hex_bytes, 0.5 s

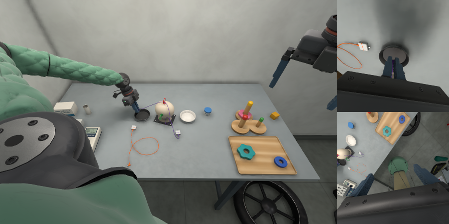R 308 240 290, 0 100 0, 76 0 -65, 110. L -195 723 701, 30 94 -17, 28 8 96, 7. Camera 777, 0 73 69, 100 0 0

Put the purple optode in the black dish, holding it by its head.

7F88097FC8008008010007FA7FC808800800801F66
